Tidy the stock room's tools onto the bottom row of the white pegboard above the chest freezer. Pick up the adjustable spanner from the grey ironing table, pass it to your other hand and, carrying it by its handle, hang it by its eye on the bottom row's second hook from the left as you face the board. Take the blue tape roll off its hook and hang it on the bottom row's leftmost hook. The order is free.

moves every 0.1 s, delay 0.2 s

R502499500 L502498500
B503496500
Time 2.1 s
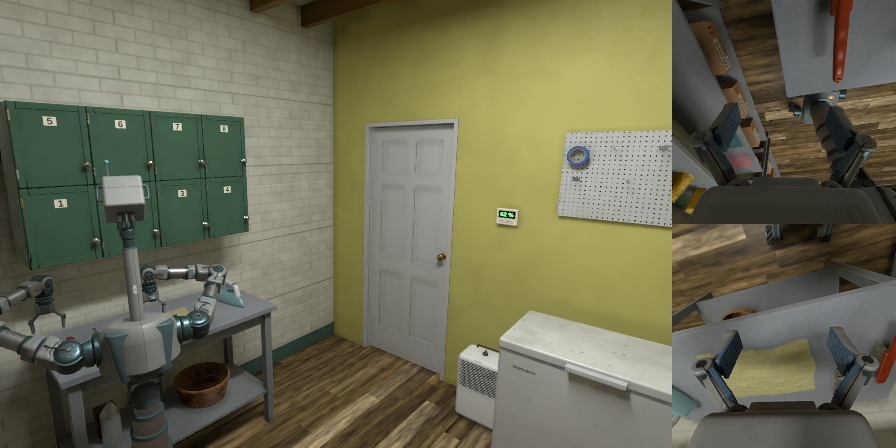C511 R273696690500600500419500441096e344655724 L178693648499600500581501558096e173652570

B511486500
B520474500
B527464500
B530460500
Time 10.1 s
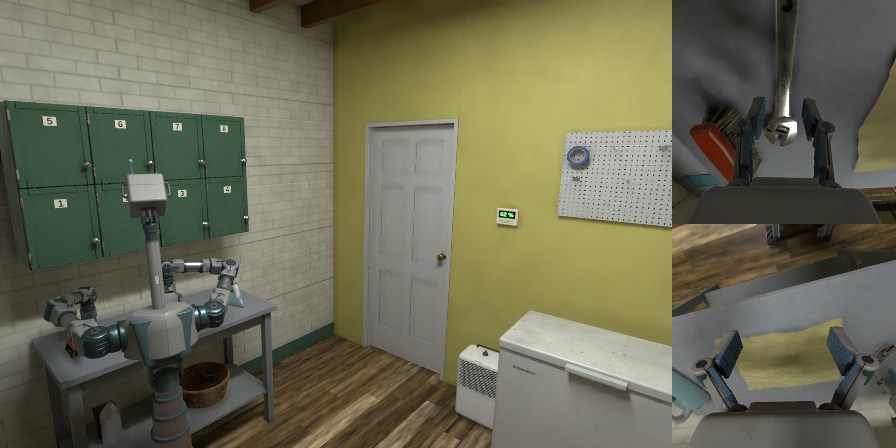C511 R282696718501600500419500441096e353655751 L171737728500600501581500559044e189672649

L501511499
L501506499
hold
L501499499
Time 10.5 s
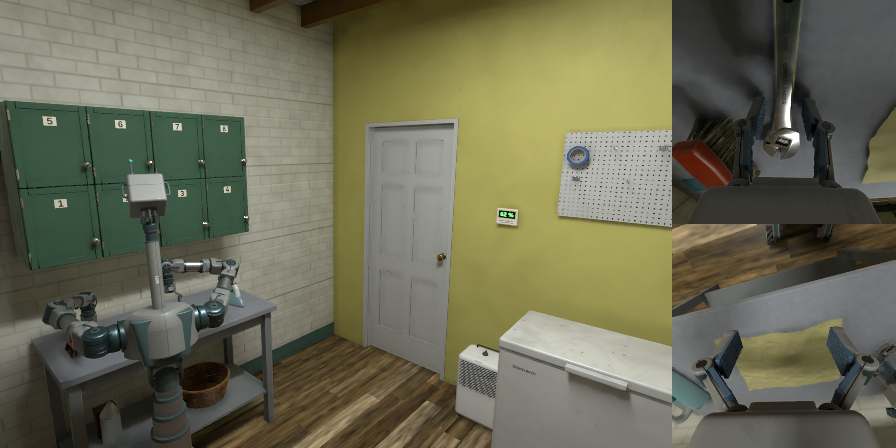C511 R282696718501600500419500441096e353655751 L171742727500600500581500559044e189675649

L501498499500501500460
L501498499500501500460
L501498499500500500460
L501499499500500500469
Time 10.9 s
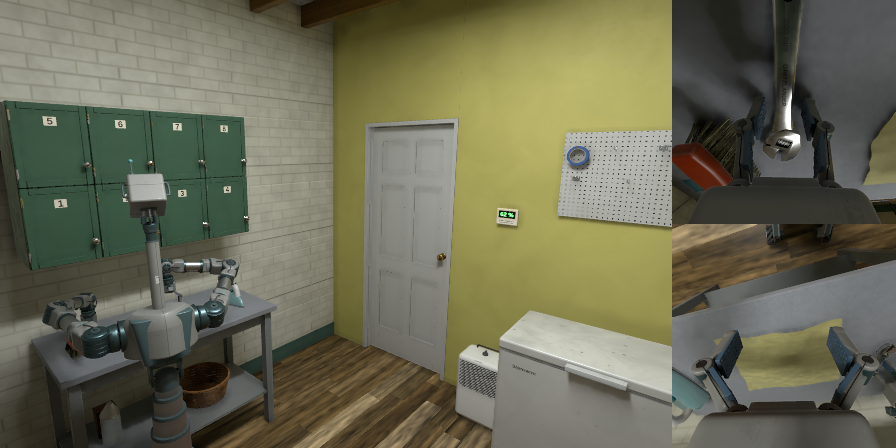C511 R282696718501600500419500441096e353655751 L171743727500600500581500558039e189675649

hold
hold
hold
hold
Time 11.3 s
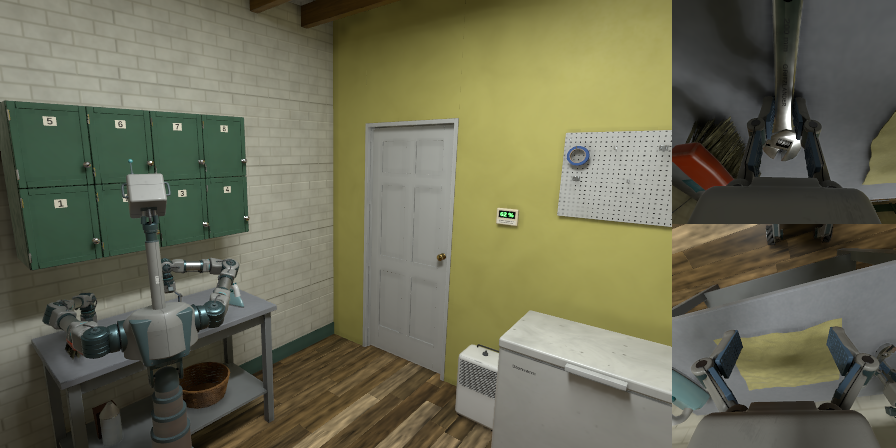C511 R282696718501600500419500441096e353655751 L171743727500600500581500558022e189675650

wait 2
L501497499
L501494499
L501487499
L502476499
L502467499
L501459499
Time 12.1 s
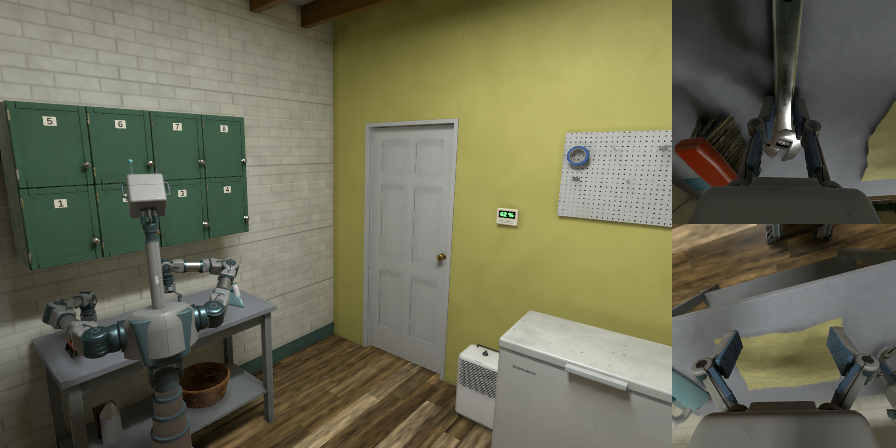C511 R282696718501600500419500441096e353655751 L171740727500600500581500558022e189674649

L501456499
L501461499
L501469499
L501478499
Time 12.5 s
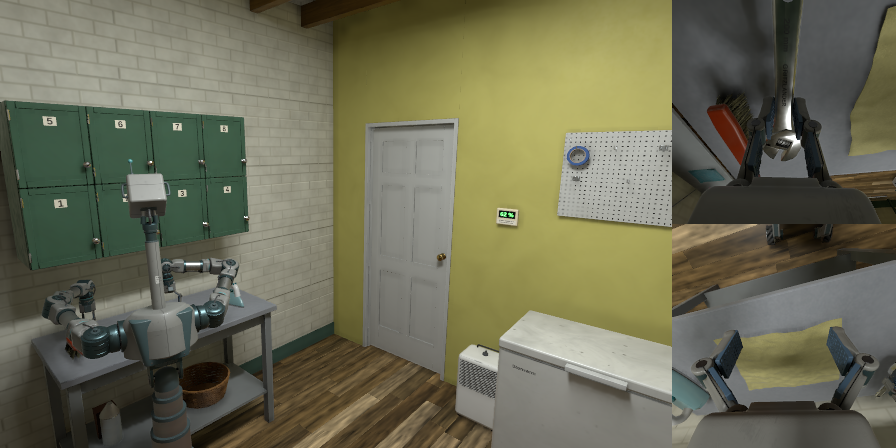C511 R282696718501600500419500441096e353655751 L171721727500600500581500558022e190666649

L501486499
hold
hold
hold
